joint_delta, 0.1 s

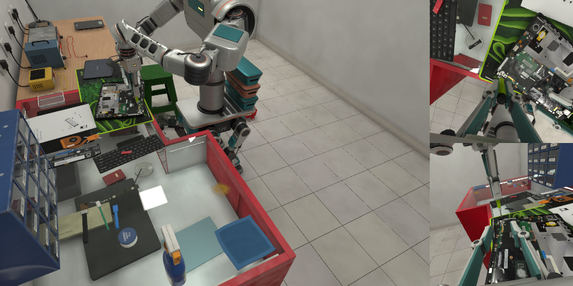R joints 49 26 -66 99 -96 38 -55, 521 111 898, 10 95 -30, 99 -10 3, 42. L joints 82 44 -74 105 128 -125 -66, 533 249 934, 0 0 -100, 17 -98 0, 13. Torso joints 268. Camera 670 1339 1595, -33 -65 -68, -90 43 3

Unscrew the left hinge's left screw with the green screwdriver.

R500500500500501500499500 L451487562500509440209487
